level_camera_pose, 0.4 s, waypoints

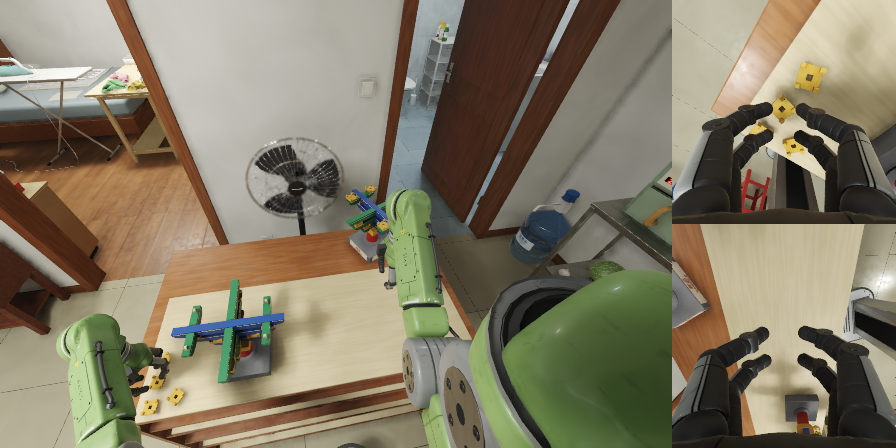R 155 632 433, 0 100 0, 16 0 -99, 32, tips 19 -24 147, 18 24 147, -18 24 147, -18 -24 147. L -496 795 223, 0 100 0, 70 0 72, 25, tips 18 20 147, 18 -20 146, -18 -20 147, -18 20 147. Base. Head -25 45. Camera 1682, 0 70 71, 100 0 0
R539658358500600500516500401032t500500500i500500500m500500500r500500500 L376699306500600500570500572025t500500500i500500500m500500500r500500500 B500500500 E500500

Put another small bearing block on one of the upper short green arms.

Rr500499500 L376709306500600500570500572025m500499500
